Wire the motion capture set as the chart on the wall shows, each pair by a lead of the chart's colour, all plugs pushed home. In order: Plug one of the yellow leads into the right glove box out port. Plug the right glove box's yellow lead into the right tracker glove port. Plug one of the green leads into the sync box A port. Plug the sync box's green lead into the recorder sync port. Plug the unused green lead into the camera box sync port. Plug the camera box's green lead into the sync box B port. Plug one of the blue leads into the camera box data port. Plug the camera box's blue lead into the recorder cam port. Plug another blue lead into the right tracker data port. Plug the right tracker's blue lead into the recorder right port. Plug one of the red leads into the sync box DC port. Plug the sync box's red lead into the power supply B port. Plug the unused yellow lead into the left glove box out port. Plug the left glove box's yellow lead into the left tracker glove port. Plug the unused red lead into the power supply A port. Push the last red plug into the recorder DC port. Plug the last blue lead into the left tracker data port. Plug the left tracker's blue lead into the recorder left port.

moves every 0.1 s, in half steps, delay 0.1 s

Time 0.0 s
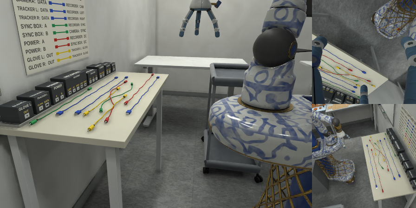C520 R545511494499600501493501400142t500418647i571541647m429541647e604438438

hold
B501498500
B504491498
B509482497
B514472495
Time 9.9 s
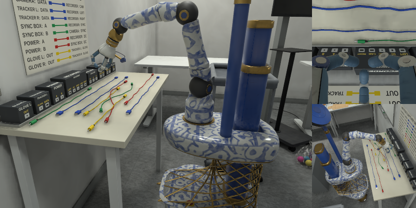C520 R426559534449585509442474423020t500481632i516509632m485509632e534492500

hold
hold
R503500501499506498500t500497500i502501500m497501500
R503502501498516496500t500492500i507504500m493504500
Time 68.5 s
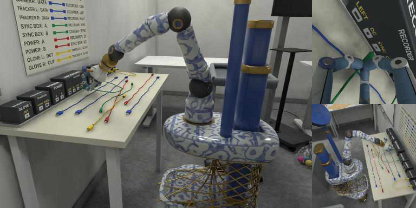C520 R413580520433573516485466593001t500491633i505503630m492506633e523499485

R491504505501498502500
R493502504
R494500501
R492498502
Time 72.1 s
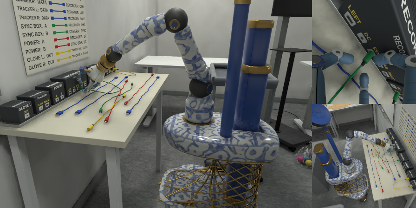C520 R410580521431571516486464592040t500471633i524514632m476514633e522499487

R532464496499506498500i500500501
R543464495499518498500i499499500
R550470504499530498500e536518416
R555480518500536496500
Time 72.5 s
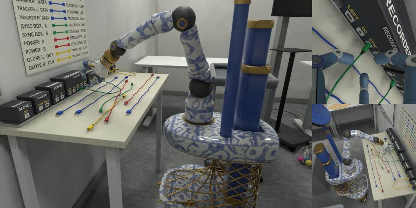C520 R417573520433571521493465593041t500471633i525514633m476514633e529497482

R556488531499538494500
R555494538499538494500
R554496541497538495500
R555500543497538495500
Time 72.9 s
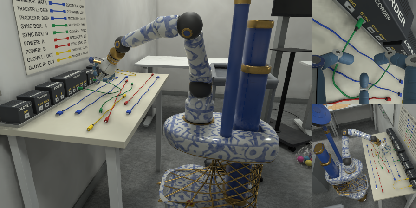C520 R429570527442573536516467593040t500471633i525514633m476514633e533503467

R555502545497538495500
R555504545496538493500
R555504545496538493500
R554504548494538494500
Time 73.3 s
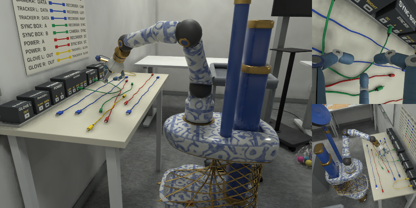C520 R442571538458577548541469586040t500471633i525514633m476514633e530511456

R554506548495538496500
R553506546495538496500
R554508544495538496500
R554510544495536496500
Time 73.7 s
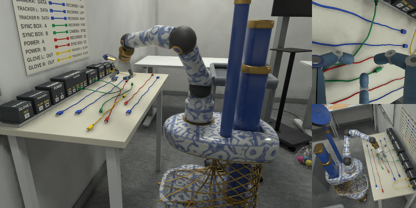C520 R452572547471579554559471575040t500471633i525514633m476514633e526515454

R554514544495536496500
R552522540495534498500
R545524532495530498500
R535520522496522497500
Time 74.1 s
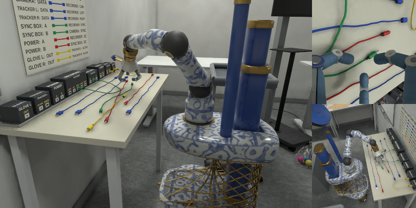C520 R464576556487582556577473558040t500472633i525514633m476514633e518520455

R521514514499514498500
R508506507500508500500
hold
hold
